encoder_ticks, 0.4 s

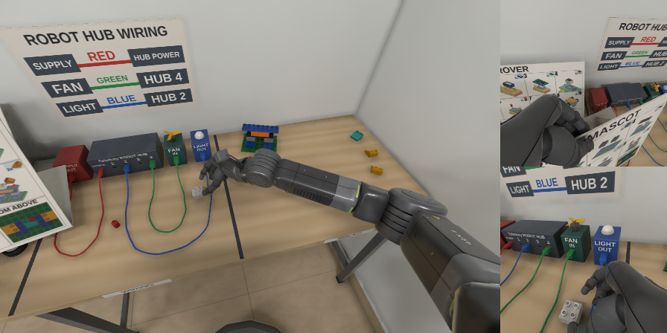R joints 55 27 -70 92 44 -39 72, 522 53 45, -9 66 -74, 99 13 0, 28, tips 15 17 124, 15 76 126, 6 44 74, -10 40 66, -22 39 60. L joints 106 72 -68 43 104 -102 7, 438 579 352, -13 -64 -76, -94 -16 29, 0, tips 16 -40 124, 21 -53 125, 3 -51 124, -12 -47 121, -28 -50 110. Torso joints 283. Base. Head -9 45. Camera 96 -10 572, 66 -11 -74, -16 -99 1
2673,2352,1249,3097,2553,1604,2869,28,15,17,124,15,76,126,6,44,74,-10,40,66,-22,39,60,3254,2864,1279,2537,3230,890,2122,0,16,-40,124,21,-53,125,3,-51,124,-12,-47,121,-28,-50,110,283,0,0,2048,1945,2559

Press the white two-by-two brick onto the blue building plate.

2665,2343,1248,3087,2541,1609,2871,28,15,17,125,15,76,126,6,44,74,-10,40,66,-22,39,60,3256,2863,1279,2534,3228,888,2122,0,17,-77,102,19,-28,112,4,-45,121,-11,-40,118,-28,-50,110,283,0,0,2048,1945,2558
